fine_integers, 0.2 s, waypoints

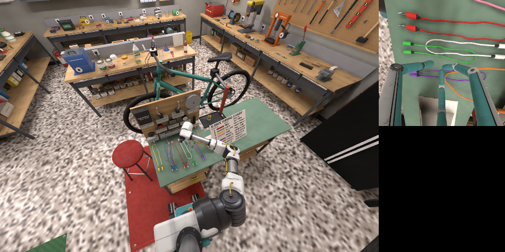R 531 -200 82, -12 -8 -99, 95 -30 -9, 16, tips 0 -29 199, 6 3 199, -6 3 200. Base. Camera 12 -30 1167, 57 -17 -80, -30 -95 -1
53071,-20018,8154,-25197,-18571,2236,1585,0,-2915,19921,579,339,19927,-633,325,19990,0,0,0

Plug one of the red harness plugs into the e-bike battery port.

48578,-17489,8143,-28567,-11391,4809,1517,0,-2919,19918,521,270,19950,-565,303,19966,5,-3,1
